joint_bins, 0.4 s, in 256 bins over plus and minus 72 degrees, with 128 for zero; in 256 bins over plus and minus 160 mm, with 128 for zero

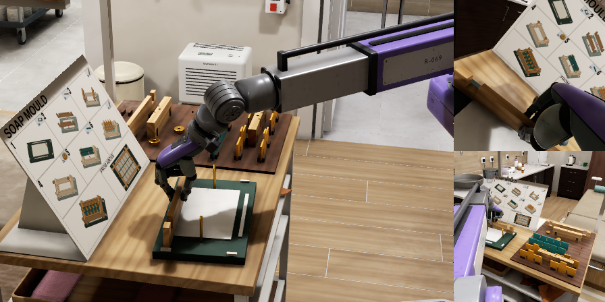R joints -19 86 189 -20 -59 38, 778 204 60, -8 1 -100, 97 -23 -8, 8, tips 15 36 123, 22 59 121, 4 59 121, -9 31 78, -18 32 70. Torso joints 699. Base. Camera 841 1564 851, -11 -89 -45, -99 12 1

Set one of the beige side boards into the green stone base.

128 128 128 128 128 128 23 128 118 131 128 134 130 128 131 129 128 128 128 128 128 128 128 128 128 128
